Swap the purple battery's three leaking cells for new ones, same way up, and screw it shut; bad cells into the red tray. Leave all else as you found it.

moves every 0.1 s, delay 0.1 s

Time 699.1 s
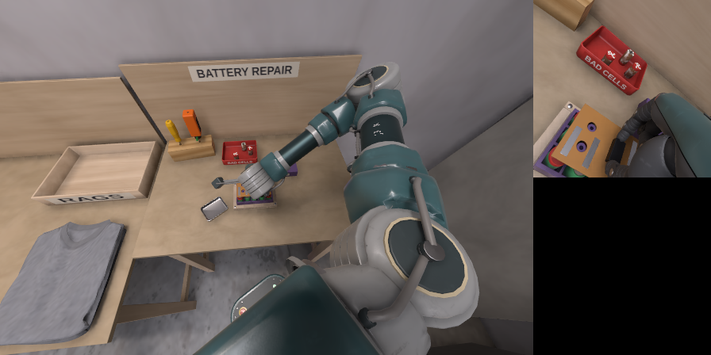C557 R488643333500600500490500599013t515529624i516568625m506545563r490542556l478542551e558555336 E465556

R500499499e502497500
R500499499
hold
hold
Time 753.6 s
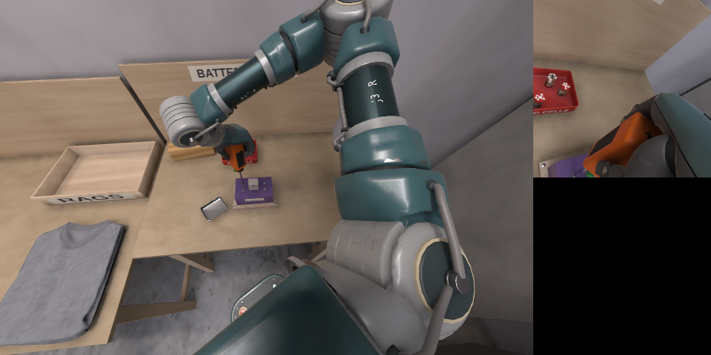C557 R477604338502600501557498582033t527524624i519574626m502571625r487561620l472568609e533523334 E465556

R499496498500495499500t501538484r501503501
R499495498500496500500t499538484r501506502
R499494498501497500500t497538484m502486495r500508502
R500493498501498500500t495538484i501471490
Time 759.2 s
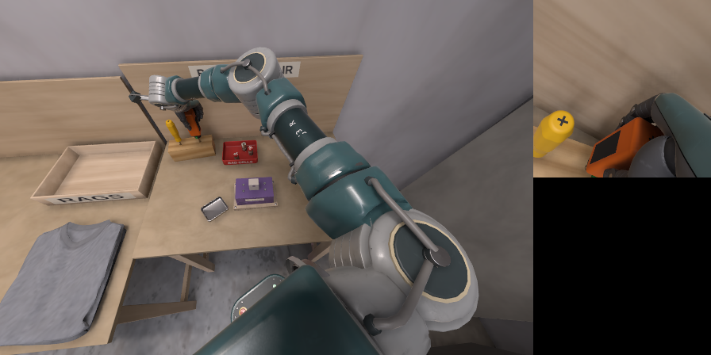C557 R424621393499600503498497600036t515521624i521571625m504573625r487565621l472568609e498548331 E465556

Rt501523495i499487497m500491498r501498499
Rt499500500i500499500m500501500r500501500
Rt499499500i500501500r500502500l500501500
R501497498t499499499i500502500m500502500r500503500l500502500
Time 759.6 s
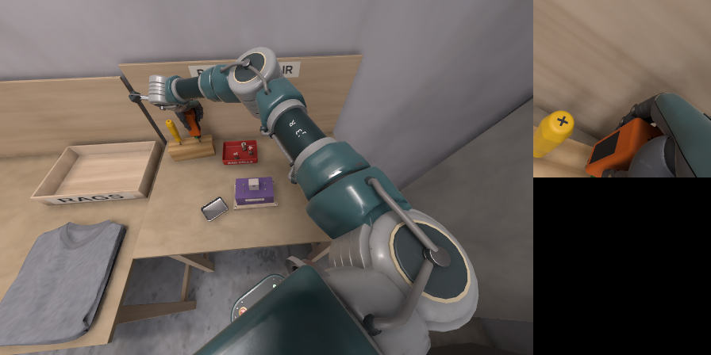C557 R424621393499600503498497600040t515518625i521572626m504575626r486566621l472568609e498548331 E465556

R502491499500499504500t499499499i500502500m500502500r500503500l500503500
R504486500499496510500i500502500m500503500r500503500l500504500
R509487502498492519500t500492500i500507500m500508500r500512500l500511500
R512493504496488526500t501489500i500512500m500512500r501514500l501513500
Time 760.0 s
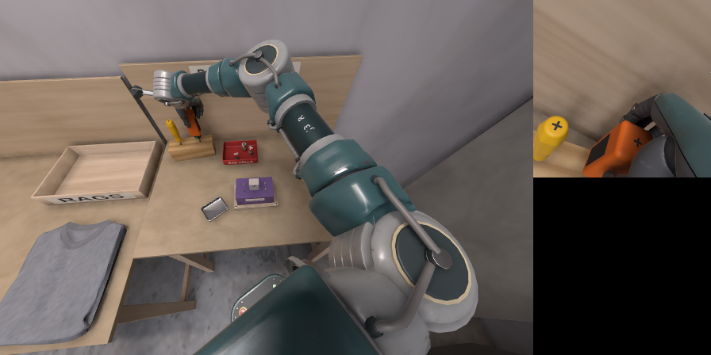C557 R425617394490599502494497600044t514517624i521575626m504577626r486569621l472572609e503546333 E465556

R513502505494487530500t501487500i500516499m500515499r501515501l501515500
R512512505493487529500i500511499m500510499r501513500l501511499e549525508
R508523504495490523500i500505500m500504500e529530504
R505532502497493515500m500499500l500503499e512531501
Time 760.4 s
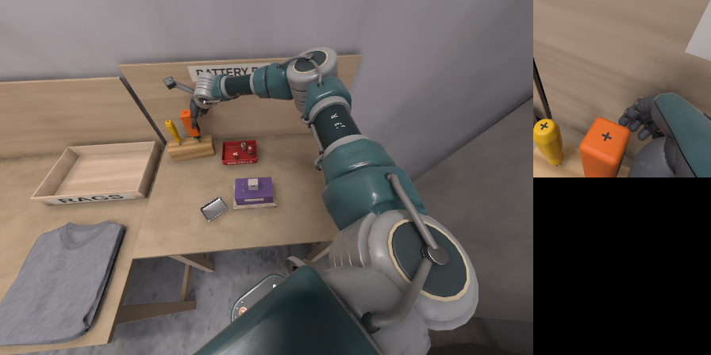C557 R428620396450586488476500597073t515503624i521591625m504593625r487589622l473589609e527553339 E465556

R501537499498497508500
R500534499499499503500
R500526497m500499500
R501516497
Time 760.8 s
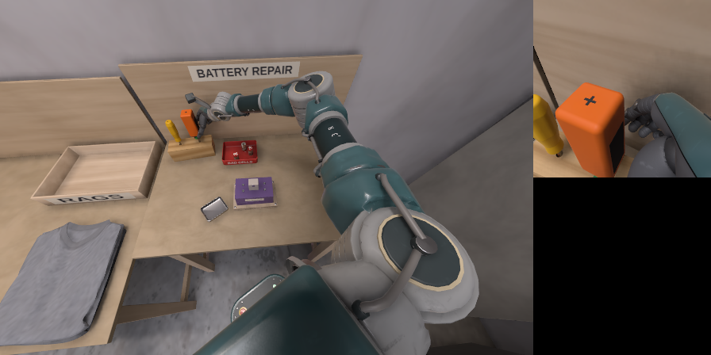C557 R428633396445582484472500596073t515503624i521591626m504591625r487591622l473592608e527561339 E465556

R502508493
R502504489
R502503487
R502503487
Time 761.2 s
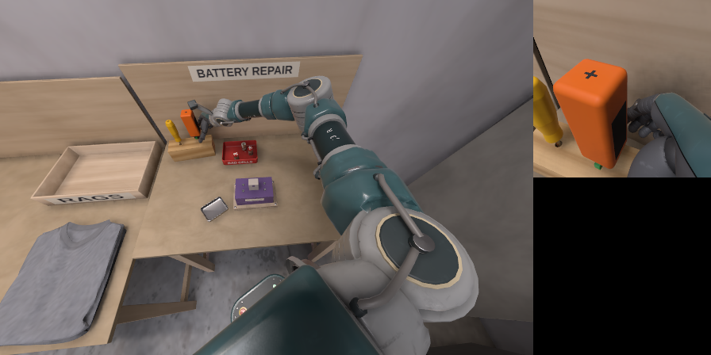C557 R429636394445582484473500596073t515503624i521591626m504591625r487591622l473592608e527563338 E465556

R501504486
R501503486
R501502490
R500501495i500495500
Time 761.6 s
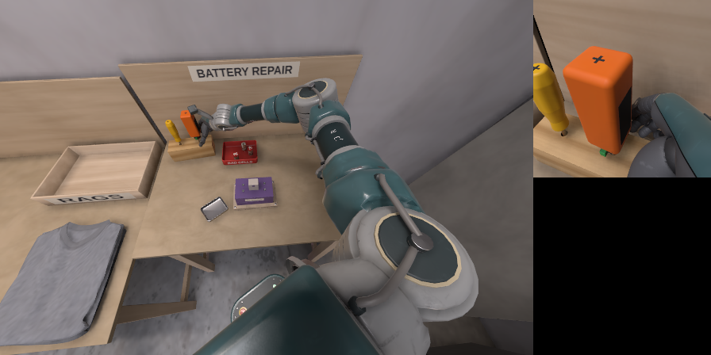C557 R429638389445582484473500596075t515503624i521595625m504591625r487591622l473592608e530564338 E465556

R498499503i500494500
R499494511i500498500e489491500
R505486509501500499500i500501500e496486502
R513478503501500497500i500501500
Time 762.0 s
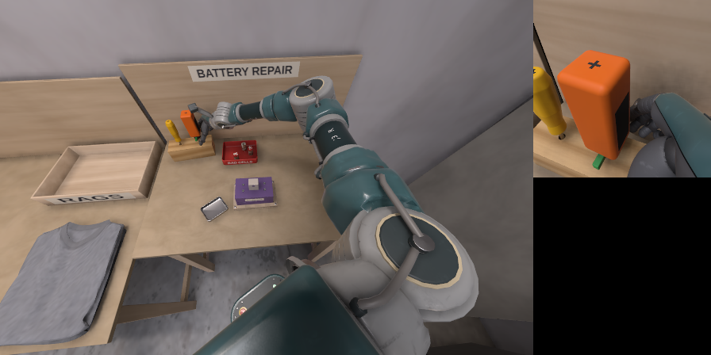C557 R430636393446582484473500596072t515503624i521590625m504591625r487591622l473592608e528561339 E465556

R528464497502500494500
R538451493503500491500
R531443479503500488500
R514443466503500487500
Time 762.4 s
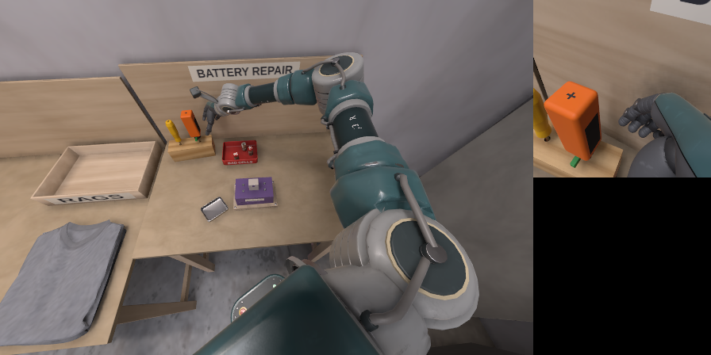C557 R442618391455589488473500596073t515503624i521590625m504590625r487591622l473592608e541548338 E465556

R487443463503499487500
R469447468503499488500e473463496
R468458477502499491500
R479471486501500495500
